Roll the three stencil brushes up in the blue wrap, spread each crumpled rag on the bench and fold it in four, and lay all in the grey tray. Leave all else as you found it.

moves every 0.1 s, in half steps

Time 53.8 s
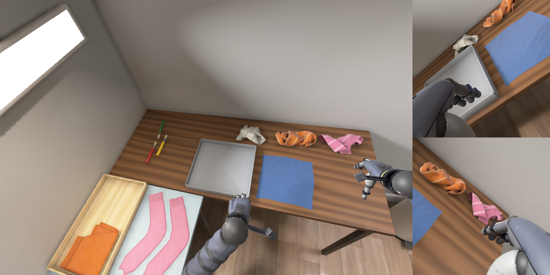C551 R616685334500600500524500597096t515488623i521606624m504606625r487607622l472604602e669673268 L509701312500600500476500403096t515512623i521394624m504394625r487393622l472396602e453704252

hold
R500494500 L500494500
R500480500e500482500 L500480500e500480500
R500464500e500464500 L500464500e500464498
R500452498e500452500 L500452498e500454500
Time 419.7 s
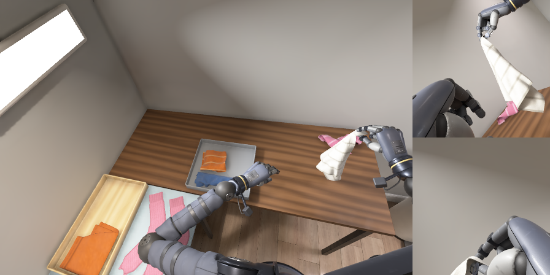C551 R612650363480556580498418557000t516540624i517554625m507545563r490543556l478542551e680615262 L542692348563571532437571469017t515476624i515431625m506456574r490460566l478461559e429681283

hold
hold
hold
hold
hold
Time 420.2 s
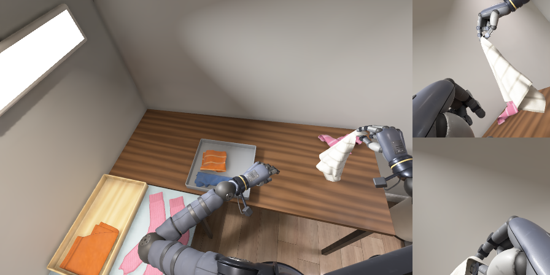C551 R612650363480556580498418557000t516540624i517554625m507545563r490543556l478542551e680615262 L542692348563571532437571469017t515476624i515431625m506456574r490460566l478461559e429681283

hold
hold
hold
hold
hold
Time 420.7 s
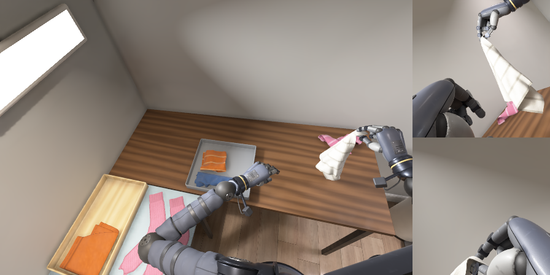C551 R612650363480556580498418557000t516540624i517554625m507545563r490543556l478542551e680615262 L542692348563571532437571469017t515476624i515431625m506456574r490460566l478461559e429681283

hold
hold
hold
hold
hold
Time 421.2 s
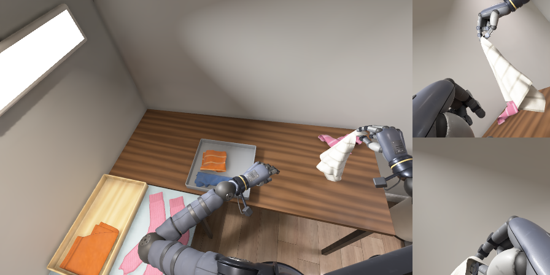C551 R612650363480556580498418557000t516540624i517554625m507545563r490543556l478542551e680615262 L542692348563571532437571469017t515476624i515431625m506456574r490460566l478461559e429681283

hold
hold
hold
hold
hold
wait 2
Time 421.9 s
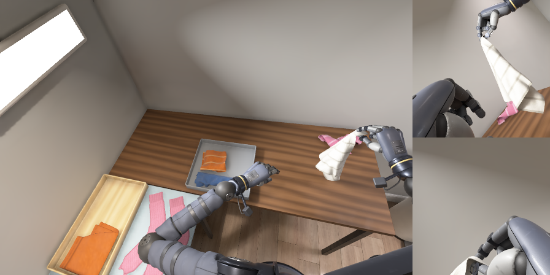C551 R612650363480556580498418557000t516540624i517554625m507545563r490543556l478542551e680615262 L542692348563571532437571469017t515476624i515431625m506456574r490460566l478461559e429681283

hold
hold
hold
hold
L506502498496496494500
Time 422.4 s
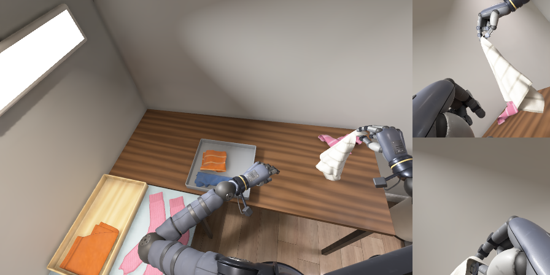C551 R612650363480556580498418557000t516540624i517554625m507545563r490543556l478542551e680615262 L542692348563571532437571468017t515476624i515431625m506456574r490460566l478461559e429681283

L514502497492492490500i500499500
L524504493491486484500
L530506491487482479500
L532508489485480475500
L532506491487480475500t501501500
